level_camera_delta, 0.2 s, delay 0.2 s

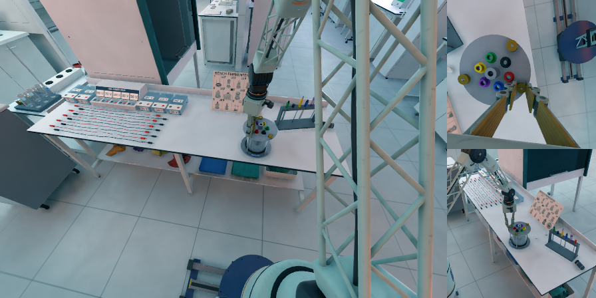R 156 666 672, 1 100 1, -48 1 -88, 27. Base. Camera 865, 0 78 63, 100 0 0

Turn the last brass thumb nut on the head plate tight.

R500501500500509500484
